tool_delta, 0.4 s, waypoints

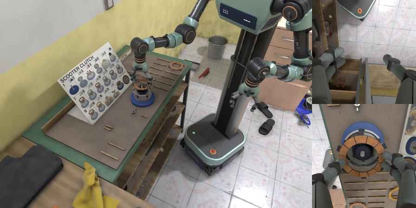R -92 797 968, -1 100 0, -90 -1 45, 75, tips 0 -48 146, 12 44 147, -12 44 147. L 426 781 751, -1 100 0, 91 1 -42, 78, tips 0 48 145, 12 -47 147, -12 -47 147. Base. Camera 940, -1 71 70, 100 1 0

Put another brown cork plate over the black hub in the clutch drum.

R504500501500501500485t500512500i500491500m500491500 L500500500500500500501t500500500i500499500m500499500 B500500500
